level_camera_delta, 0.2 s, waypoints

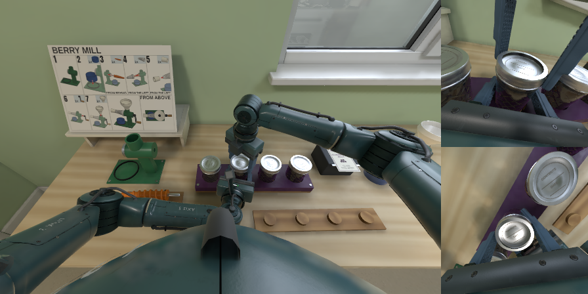R 69 451 353, 0 100 0, 71 0 -71, 71. L 69 504 354, 23 29 93, 97 0 -24, 64. Base. Head 0 47. Camera 565, 0 73 68, 100 0 0

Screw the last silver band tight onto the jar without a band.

R500504500500535500490 L500500500500500501490 E501500
